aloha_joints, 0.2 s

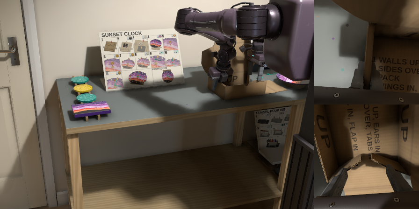R joints 91 23 -111 77 -70 6 52, 538 -125 75, 0 0 -100, 100 5 0, 74. L joints 81 25 -108 89 -59 -27 155, 538 90 30, 36 2 -93, 6 -100 0, 9. Torso joints 793. Base. Camera -997 885 695, 87 -28 -41, -30 -95 2
[1.421, 0.435, -1.885, 1.555, -1.038, -0.465, 2.699, 0.08, 1.593, 0.394, -1.940, 1.336, -1.224, 0.104, 0.908, 0.67, 0.793, 0.000, 0.000, 0.000]

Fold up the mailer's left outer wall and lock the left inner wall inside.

[1.443, 0.448, -1.855, 1.581, -1.087, -0.442, 2.718, 0.27, 1.582, 0.399, -1.945, 1.346, -1.213, 0.093, 0.915, 0.68, 0.791, 0.000, 0.000, -0.001]
